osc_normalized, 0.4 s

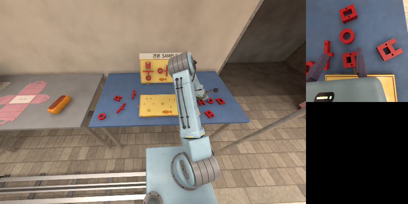R 516 -288 886, 5 -75 -67, -100 -7 1, 72. Camera 16 180 1515, 62 -3 -78, -6 -100 0

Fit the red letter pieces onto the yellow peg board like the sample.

[0.000, 0.001, -0.025, -0.021, 0.011, 0.009, -1.00]
